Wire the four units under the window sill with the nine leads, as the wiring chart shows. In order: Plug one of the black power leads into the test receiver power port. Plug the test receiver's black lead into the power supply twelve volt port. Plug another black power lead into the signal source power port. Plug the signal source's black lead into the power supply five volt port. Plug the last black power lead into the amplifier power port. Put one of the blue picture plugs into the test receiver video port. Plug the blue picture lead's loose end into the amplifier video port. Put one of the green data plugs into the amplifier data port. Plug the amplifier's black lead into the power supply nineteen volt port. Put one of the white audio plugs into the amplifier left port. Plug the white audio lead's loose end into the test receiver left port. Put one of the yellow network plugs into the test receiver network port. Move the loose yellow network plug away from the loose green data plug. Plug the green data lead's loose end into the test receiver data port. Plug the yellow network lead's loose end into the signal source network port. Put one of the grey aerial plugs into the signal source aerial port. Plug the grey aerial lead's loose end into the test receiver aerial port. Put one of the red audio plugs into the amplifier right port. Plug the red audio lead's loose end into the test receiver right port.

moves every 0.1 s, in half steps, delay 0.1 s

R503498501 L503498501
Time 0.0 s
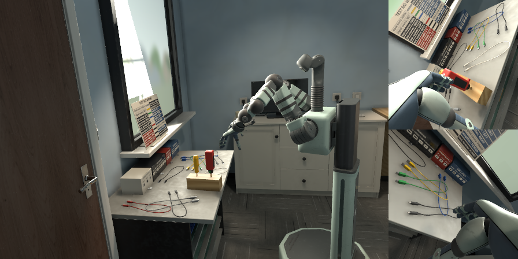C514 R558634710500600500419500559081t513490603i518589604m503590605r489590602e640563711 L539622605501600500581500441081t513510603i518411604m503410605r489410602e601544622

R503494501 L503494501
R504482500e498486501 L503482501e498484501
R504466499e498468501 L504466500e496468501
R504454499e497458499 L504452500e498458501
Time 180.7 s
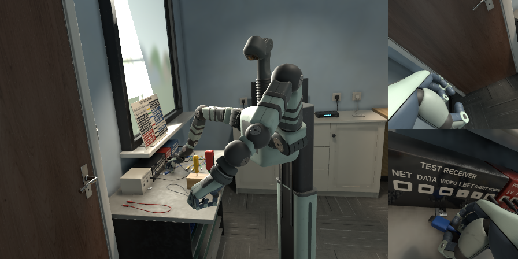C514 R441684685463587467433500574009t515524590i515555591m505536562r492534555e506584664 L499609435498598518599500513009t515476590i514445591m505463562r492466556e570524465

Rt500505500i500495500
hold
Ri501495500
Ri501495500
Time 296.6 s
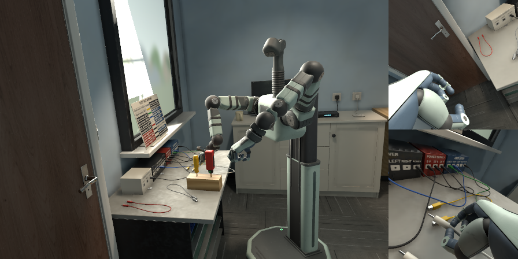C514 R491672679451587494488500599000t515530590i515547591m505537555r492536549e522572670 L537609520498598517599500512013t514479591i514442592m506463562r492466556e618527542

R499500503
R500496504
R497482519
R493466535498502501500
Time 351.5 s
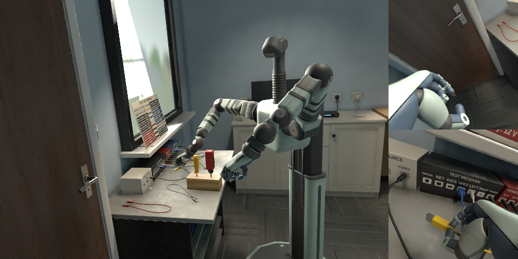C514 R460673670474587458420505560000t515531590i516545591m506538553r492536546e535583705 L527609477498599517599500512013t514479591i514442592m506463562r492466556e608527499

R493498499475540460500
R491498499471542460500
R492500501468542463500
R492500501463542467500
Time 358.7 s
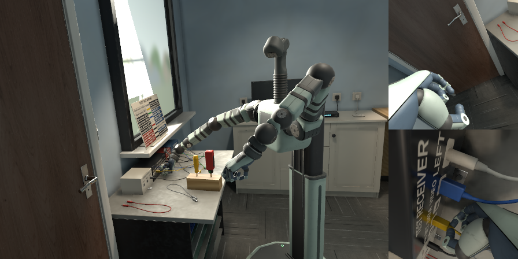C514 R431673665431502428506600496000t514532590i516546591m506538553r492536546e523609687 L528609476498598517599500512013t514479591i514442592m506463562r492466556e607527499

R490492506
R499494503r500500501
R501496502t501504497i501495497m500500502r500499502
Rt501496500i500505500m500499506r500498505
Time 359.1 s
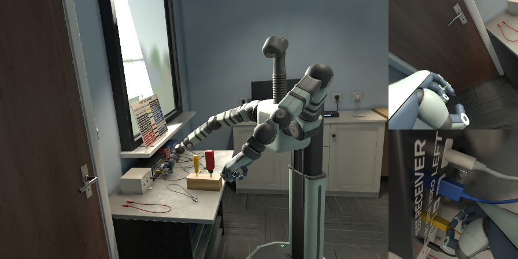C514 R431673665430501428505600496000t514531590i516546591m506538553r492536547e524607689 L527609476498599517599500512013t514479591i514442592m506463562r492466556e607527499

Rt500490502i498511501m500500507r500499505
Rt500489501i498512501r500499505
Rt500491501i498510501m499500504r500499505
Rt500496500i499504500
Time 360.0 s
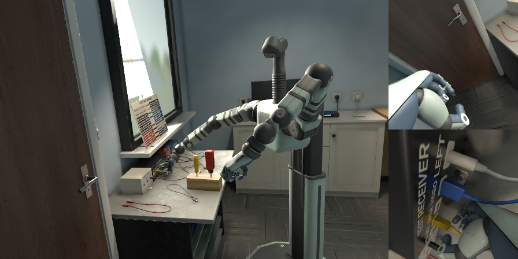C514 R431673665430501428505600496014t514521591i514558592m505537562r492533556e524607689 L527609477498599517599500512013t514479591i514442592m506463562r492466556e608527499

R519492525502500499500
R525480529508500499500
R527466524514500497500
R531446513524502495500
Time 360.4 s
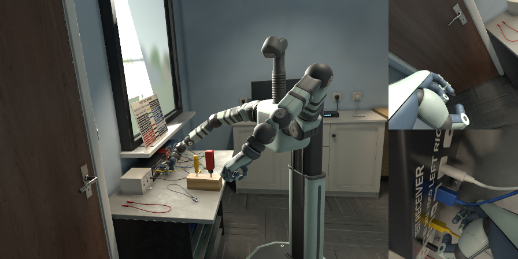C514 R434671669430503428505600499014t514521591i514558592m505537562r492534556e526603694 L527609476498599517599500512013t514479591i514442592m506463562r492466556e608527499

R538434502533502491500
R553434487541500490500
R565438478547500488500e533450534
R561450480543500489500
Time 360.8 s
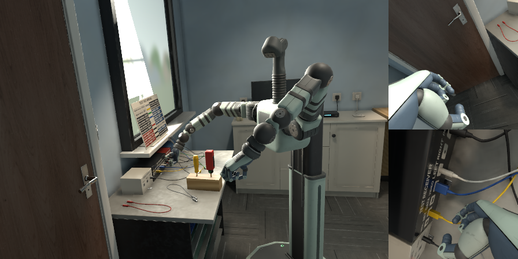C514 R442659670430523432511597522013t514521591i514558592m505537562r492534556e534587704 L527609477498599517599500512013t514479591i514442592m506463562r492466556e608527499

R547460483533500491500
R524478490519500494500
R506492498
hold
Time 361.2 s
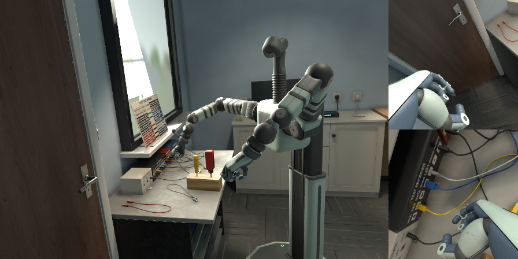C514 R453652667432544441517587546013t514521591i514558592m505537562r492534556e537582707 L527609476498599517599500512013t514479591i514442592m506463562r492466556e608527499

hold
B501501500
B506506496
B516514490
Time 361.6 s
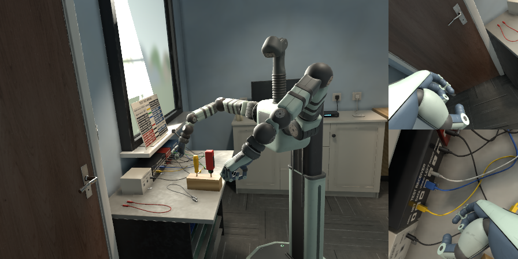C514 R452652667432544441517587545013t514521591i514558592m505537562r492534556e537582707 L527609477498599517599500512013t514479591i514442592m506463562r492466556e608527498

B528523484
B536530479
R496500491 B541535476
B542536475
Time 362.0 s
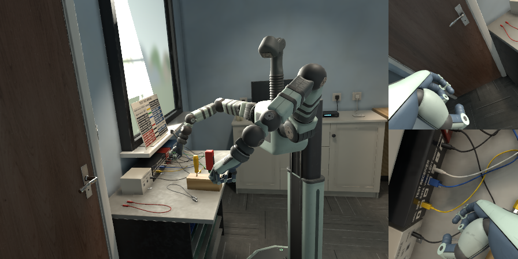C514 R448652663430544444519588544013t514521591i514558592m505537562r492534556e534582698 L514609469499599517600500508013t514479591i514442592m506463562r492466556e595527487

B541534476
B534529480
B524521485
B512511492
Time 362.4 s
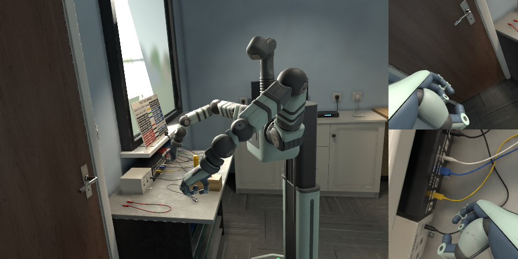C514 R439652654426544449523587543013t514521591i514558592m505537562r492534556e529582685 L491610456500598517600500500013t514479591i514442592m506463562r492466556e574527469

hold
hold
hold
hold
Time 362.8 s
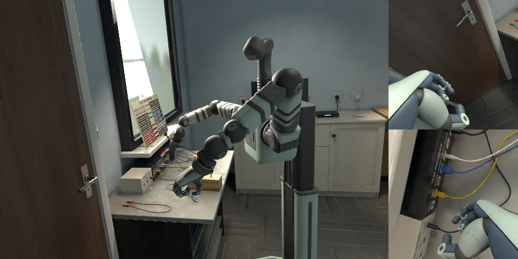C514 R439652654425544450523588543013t514521591i514558592m505537562r492534556e528582682 L488609455500599517600500499013t514479591i514442592m506463562r492466556e571527466

hold
hold
hold
hold
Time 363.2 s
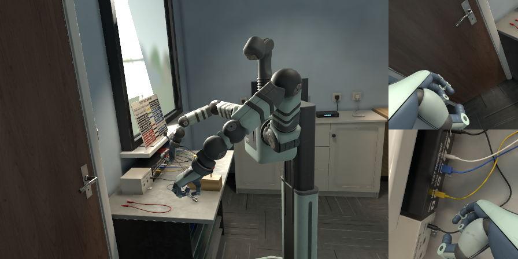C514 R438652654425544450523587543013t514521591i514558592m505537562r492534556e528582682 L487610455501598517600500499013t514479591i514442592m506463562r492466556e570527466

hold
hold
R505500502509482494500t500499500i500501500
R511502506519462488500
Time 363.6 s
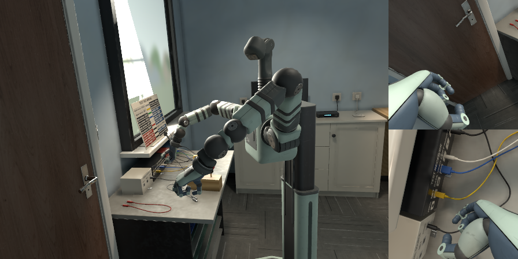C514 R438652654425544450523587543013t514521591i514558592m505537562r492534556e528582682 L487609455500599517600500499013t514479591i514442592m506463562r492466556e570527466

R522504511527450487500
R535510516533444487500
R540514520536440492500
R546516523537438496500
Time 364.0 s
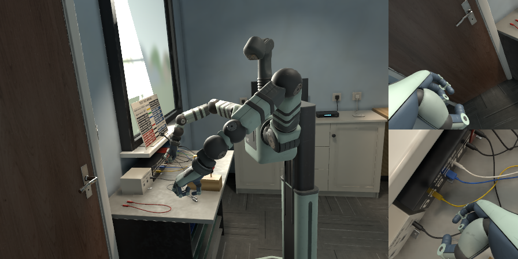C514 R445654657454563438508573568015t514520591i514559592m505537562r492534556e525579681 L487609455500599517600500499013t514479591i514442592m506463562r492466556e570527466

R553520524538438502500
R555522523537440507500
R560524526535440512500
R562524525533438517500
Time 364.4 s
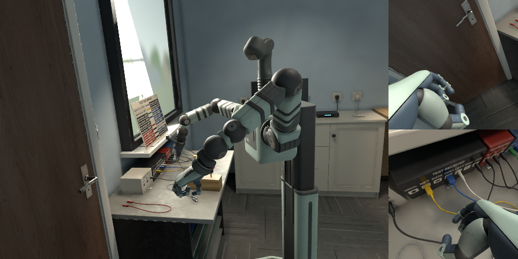C514 R455659661479578442476553581015t514520591i514559592m505537562r492534556e531580684 L487609455500599517600500499013t514479591i514442592m506463562r492466556e570527466

R564526526530438522500
R567528527527440526500
R572530529522440528500e628552513
R575532532518440529500e631544499
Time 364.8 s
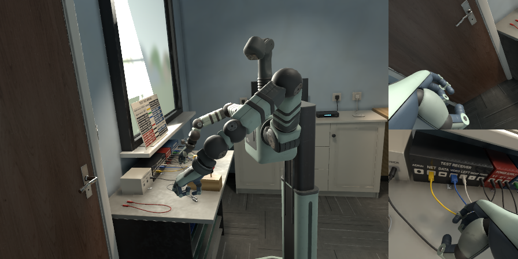C514 R469666668489589455433527569015t514520591i514559592m505537562r492534556e553591690 L487609455500599517600500499013t514479591i514442592m506463562r492466556e570527466

R579534535514444531500
R579536535509452529500
R567532533507470517500
R546522524
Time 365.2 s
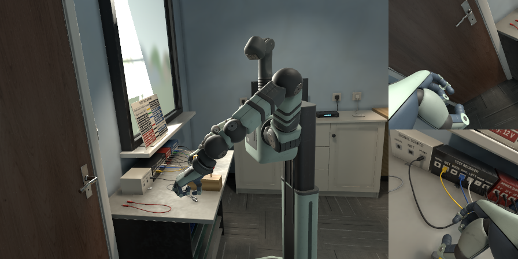C514 R486674675487591460407503537015t514520591i514559592m505537562r492534556e579599688 L487609455500599517600500499013t514479591i514442592m506463562r492466556e570527466

R526514511501498502500
hold
hold
hold
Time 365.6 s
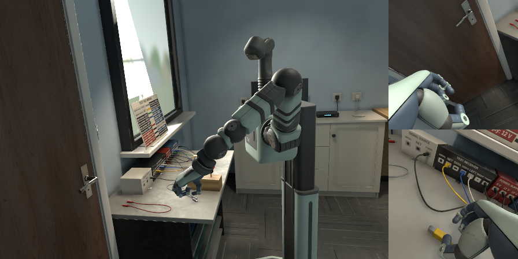C514 R493677679486591461405500533015t514520591i514559592m505537562r492534556e584599687 L487609455500599517600500499013t514479591i514442592m506463562r492466556e570527466

R503508492499500498500
R507520484
R505522485
R504520490498498501500
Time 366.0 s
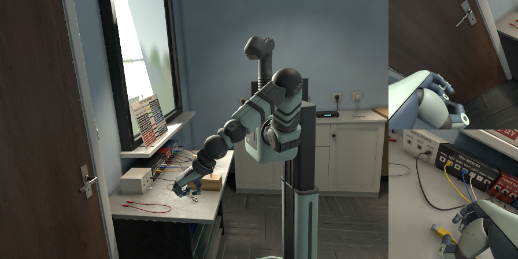C514 R493679677487591460405501533015t514520591i514559592m505537562r492534556e584600687 L487609455500599517600500499013t514479591i514442592m506463562r492466556e570527466

R504520494
R506518498500500500500
R507504497
R514492497
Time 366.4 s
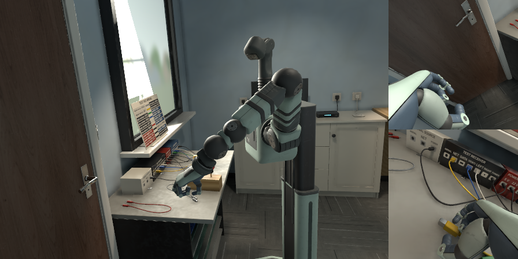C514 R494684675487590459405501532015t514520591i514559592m505537562r492534556e582601687 L487609455500599517600500499013t514479591i514442592m506463562r492466556e570527466

R517486495
R516486496t500502500i500498500
R512486502496500501500t500502499i500498499r500500499
R508488510493500503500t501505498i501495498m500500499r500500498
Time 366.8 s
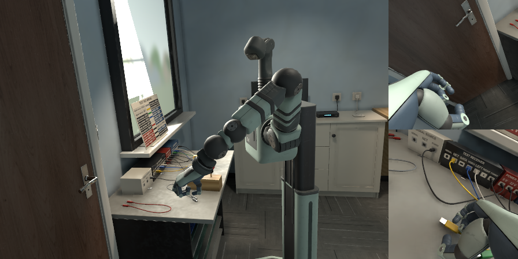C514 R496682675487591459405501532015t514521591i514559592m505537562r492534556e586600686 L487609455500599517600500499013t514479591i514442592m506463562r492466556e570527466

R504492520491500504500t500501500i500499500m500500501r500500499
R499492524489500504500t500502499i500497499m501500500
R498494516493500503500t500498501i500500501m500500501r500500501
Rt501500500i500498500
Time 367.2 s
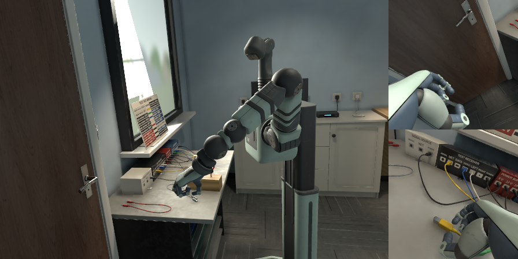C514 R497680678485587453405500532010t514524590i514556591m505537562r492534555e587600686 L487609455500599517600500499013t514479591i514442592m506463562r492466556e570527466

Rt500499501i500501501
hold
R501500497t500498500i500503500
R494504490506498498500t500497500
R486508480512496497500e484506504
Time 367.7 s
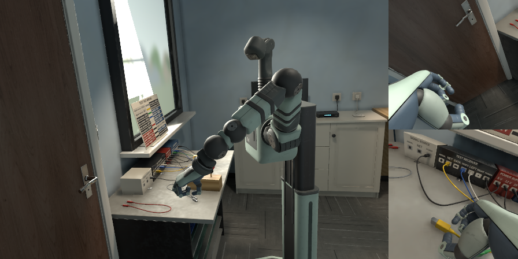C514 R497680679484587453405500532011t514523590i515556592m505537562r492534555e586600686 L487609455500599517600500499013t514479591i514442592m506463562r492466556e570527466

R486510482512496497500e488506503
R493514488507498497500
R497518493504500499500
R501518497
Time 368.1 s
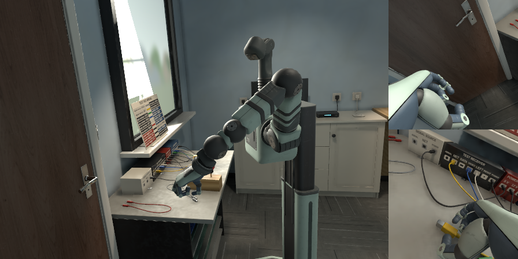C514 R494682675488590459405500530014t514520590i515558591m505537562r492534555e583601687 L487609455500599517600500499013t514479591i514442592m506463562r492466556e570527466

R503510501
R504502500
R510498498
R514494497
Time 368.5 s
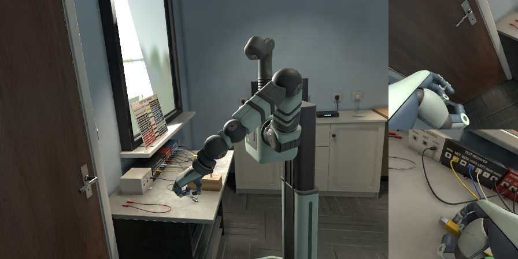C514 R494685675487590459405500530014t514520590i515558591m505537562r492534555e582602687 L487609455500599517600500499013t514479591i514442592m506463562r492466556e570527466

R516490496m501500500
R515488494
R515490494
R515490494
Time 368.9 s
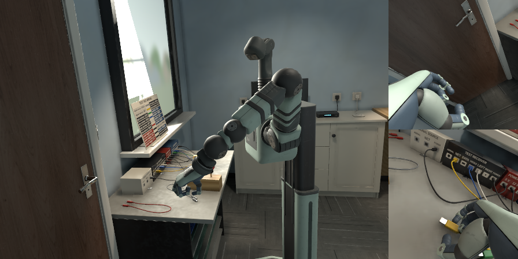C514 R497683674488591459405500530015t514520590i515558592m505537562r492534555e585601686 L487609455500599517600500499013t514479591i514442592m506463562r492466556e570527466

R516490496
R513490499t500502500i500498500m499500500
R505492507496500501500
R495492519491500504500t500505499i500496499m500500499r500500499
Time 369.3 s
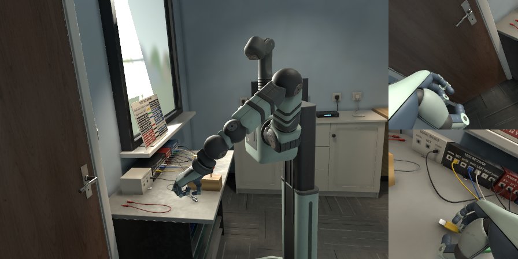C514 R499681673487591459405500530014t514520590i515558591m506537562r492534555e588599685 L487609455500599517600500499013t514479591i514442592m506463562r492466556e570527466

R489494526489500504500t500502500i500499500m500500501r500501500
R490496523490500502500t500502499i500497499m500500499r500500499
R494496513t500499501i500501501m500500501r500500501
R500496504498500501500
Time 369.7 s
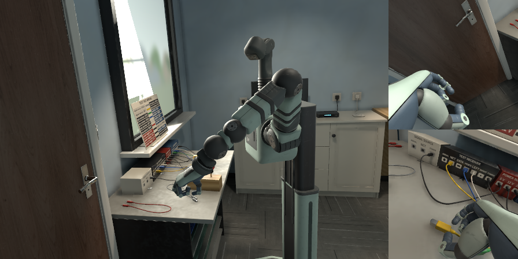C514 R497680678486587453405501530009t514524590i515555591m505537562r492534555e586599686 L487609455500599517600500499013t514479591i514442592m506463562r492466556e570527466

hold
hold
R497506508501486502500i500499500
R493512514501476502500t500501500
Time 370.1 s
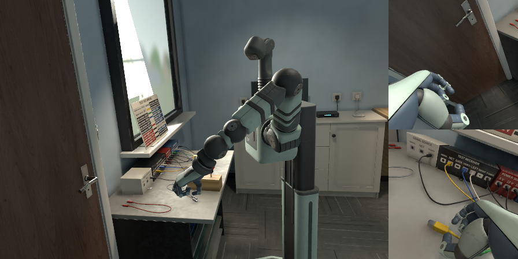C514 R497680679485587452405501530011t514523591i515556592m505537563r492534556e586599686 L487609455500599517600500499013t514479591i514442592m506463562r492466556e570527466

R493516509501482502500
R498518501
R500518496500498500500
R501516493
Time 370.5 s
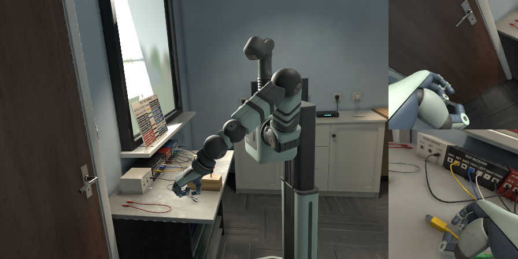C514 R496684680490587451402499518010t515524591i515555592m505537563r492534556e580600688 L487609455500599517600500499013t514479591i514442592m506463562r492466556e570527466

R502510495
hold
hold
Rt500501500i500498500
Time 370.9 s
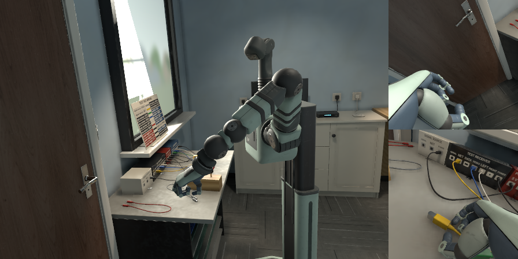C514 R496686679491587451402500518009t515524591i515555592m505537563r492534556e578601688 L487609455500599517600500499013t514479591i514442592m506463562r492466556e570527466

Rt500504500i501495500
Ri501495500
Rt500504500i501495500
Ri500495500
Ri500495500
